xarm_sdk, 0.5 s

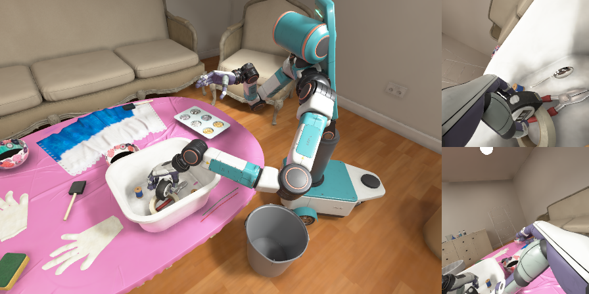R 559 101 761, 35 86 -37, 91 -21 37, 93, tips 15 -10 122, 21 103 119, 4 105 123, -13 105 119, -28 101 98. L 675 466 538, 13 27 -95, -97 24 -6, 52, tips 15 -14 122, 21 -82 123, 4 -80 123, -12 -82 120, -28 -82 106. Camera 417 1009 1237, 7 -75 -65, -99 -12 3
right.set_servo_cartesian([559.2, 100.7, 761.1, 135.2, -58.8, 117.3])
right.set_gripper_position(850)
right.move_thumb(14.8, -9.7, 122.0)
right.move_index(21.3, 103.4, 119.1)
right.move_middle(3.9, 105.1, 122.9)
right.move_ring(-12.5, 105.4, 119.5)
right.move_little(-28.4, 101.5, 98.4)
left.set_servo_cartesian([674.8, 465.8, 537.8, -176.5, 17.0, -103.1])
left.set_gripper_position(473)
left.move_thumb(15.2, -14.2, 122.2)
left.move_index(20.9, -82.0, 123.2)
left.move_middle(4.1, -80.2, 122.9)
left.move_ring(-12.4, -81.9, 119.7)
left.move_little(-28.0, -81.6, 106.2)

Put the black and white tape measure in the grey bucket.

right.set_servo_cartesian([559.0, 99.9, 761.0, 135.2, -58.8, 117.3])
left.set_servo_cartesian([674.8, 464.9, 537.9, -176.5, 17.0, -103.1])
left.set_gripper_position(378)
left.move_thumb(15.3, -17.8, 122.2)
left.move_index(20.9, -78.1, 123.2)
left.move_middle(4.2, -70.8, 122.9)
left.move_ring(-12.4, -72.0, 119.7)
left.move_little(-27.6, -78.9, 106.9)
